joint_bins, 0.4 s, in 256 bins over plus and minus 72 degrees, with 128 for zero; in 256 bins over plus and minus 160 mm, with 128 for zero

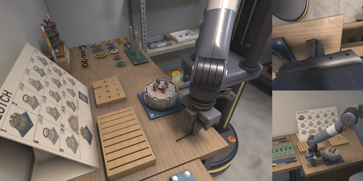R joints -49 46 83 0 50 -139, 381 365 892, 1 0 -100, -14 99 0, 5. Torso joints 525. Base. Camera 635 631 1344, -20 -75 -63, -95 31 -8

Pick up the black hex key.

130 121 126 129 136 136 0 128 128 128 128
